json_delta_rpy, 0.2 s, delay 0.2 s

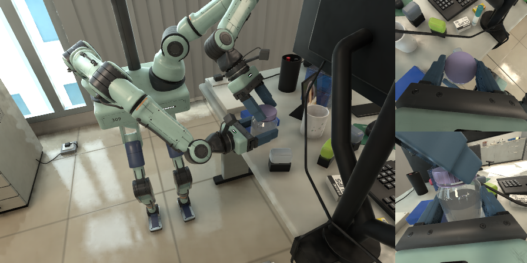R 386 330 142, -16 99 0, 99 16 0, 72. L 387 326 202, 53 42 -74, 61 -79 0, 61. Camera 914 0 619, -76 18 -63, 28 96 -7

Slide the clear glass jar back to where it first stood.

{"right": {"position": {"x": -0.1, "y": 0.4, "z": -0.4}, "grip": 1.00}, "left": {"grip": 0.55}}
